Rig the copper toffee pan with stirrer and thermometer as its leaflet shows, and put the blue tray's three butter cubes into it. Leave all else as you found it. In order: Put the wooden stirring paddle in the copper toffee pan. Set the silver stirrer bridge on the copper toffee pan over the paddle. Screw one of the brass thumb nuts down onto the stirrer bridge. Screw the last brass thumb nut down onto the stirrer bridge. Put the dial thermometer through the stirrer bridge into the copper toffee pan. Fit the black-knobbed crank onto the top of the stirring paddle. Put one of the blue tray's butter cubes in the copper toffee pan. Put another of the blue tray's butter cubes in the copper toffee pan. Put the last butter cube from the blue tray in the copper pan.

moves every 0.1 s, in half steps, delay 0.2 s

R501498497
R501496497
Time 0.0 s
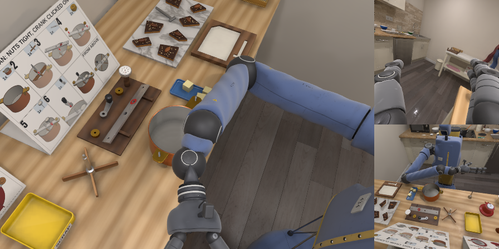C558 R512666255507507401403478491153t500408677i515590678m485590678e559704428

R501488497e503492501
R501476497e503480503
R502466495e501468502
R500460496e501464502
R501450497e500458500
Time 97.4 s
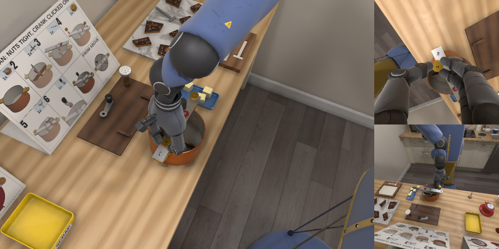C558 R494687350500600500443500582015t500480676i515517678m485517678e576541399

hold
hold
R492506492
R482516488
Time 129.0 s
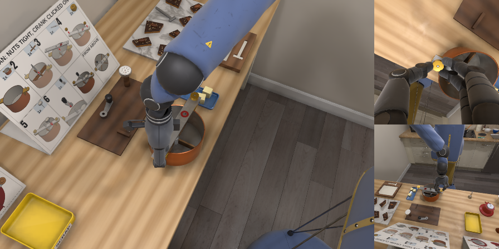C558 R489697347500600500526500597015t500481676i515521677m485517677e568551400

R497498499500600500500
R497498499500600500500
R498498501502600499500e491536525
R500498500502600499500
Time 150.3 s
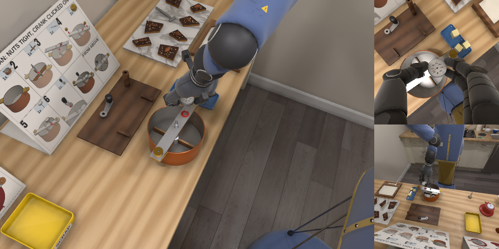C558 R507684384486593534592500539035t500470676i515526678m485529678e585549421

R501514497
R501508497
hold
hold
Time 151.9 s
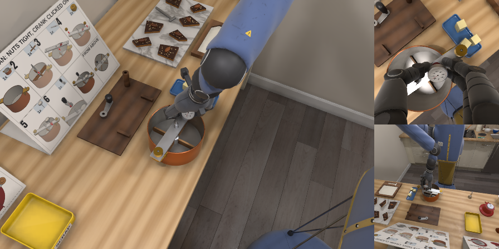C558 R507699384485593534592500539025t500476674i515519676m485527678e578558422

hold
Rt500501500i500504501m500497499
Rt500492501i500514502m500505500
Rt500485502i500519502m500510500
Rt500484502i500517502m500512501
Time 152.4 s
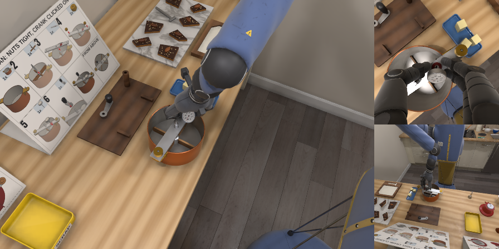C558 R507699384485593534592500539028t500475674i515522676m485528677e578558422

Rt500483503i500512501m500508501
Rt500489501i500510501m500507501
Rt500498500i500511502m500507501
Rt500502500i500510502m500508501
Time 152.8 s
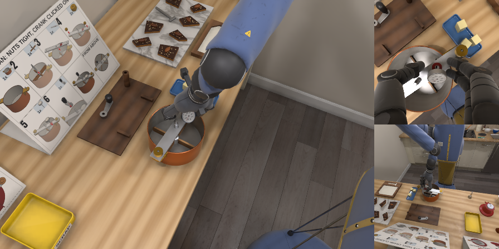C558 R507699384486593534592500539055t500457677i515534677m485534677e577558422

Rt500504500i500509502
Ri500509502m500509501
Ri500509502m500510501
Ri500509502m500511501
R506502500i500509502
R509490501m500511502
R510474502m500511502
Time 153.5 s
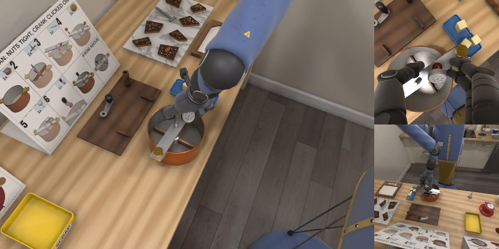C558 R507699384486593534592499539056t500460677i515540678m485536677e577558421

R507452501i500497500m500510502
R508436494i500494499m500499500e532464499
R526444480i500493499m500494499e531462496
R550466468m500493499
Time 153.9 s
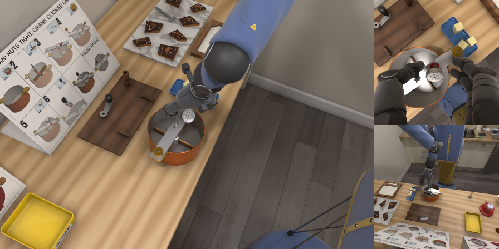C558 R508691384486593534592500539063t500460677i515544679m485546679e583552422

R561490464
R558512467
R535528481
R511534495m500499500
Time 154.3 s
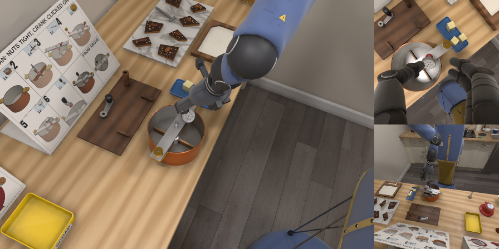C558 R519686378485593534592500540057t500460677i515539678m485540678e586548421

R497524508e490518508
R493512514e500510511
R493502514
R493498514
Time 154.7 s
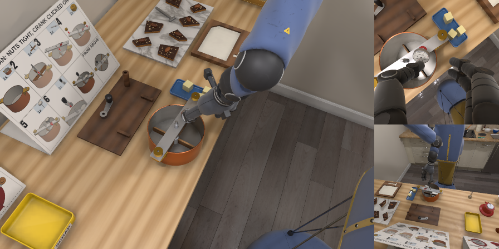C558 R521692379486593534592500539057t500460677i515539678m485539678e584551422

R492498512
R494500511
R494500511
R494500511
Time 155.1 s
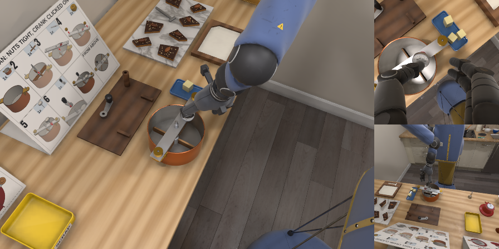C558 R519693382486593534592500539057t500460677i515539678m485539678e585552424

R493500509
R493502509
R494502511
R495502509
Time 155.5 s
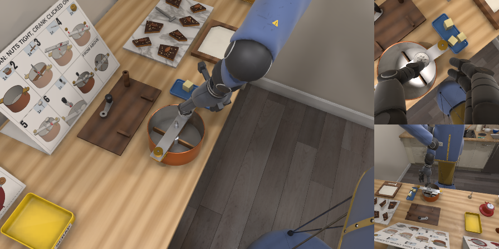C558 R518694385486593534592499539057t500460677i515539678m485539678e586553426

R497500503
hold
hold
hold
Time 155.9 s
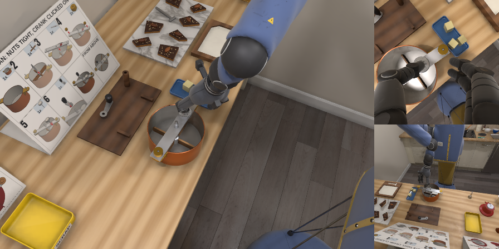C558 R517694387486593534592500539057t500460677i515539678m485539678e586554427

hold
R495472498501502502500t500505500i500495500m500494500
R484448498497508503500e521476498
R469452498491526510500t500505500i500495500
R455472502487546516500t500505500i500495500m500495500
R448490505484552520500t500502500i500499500m500498500
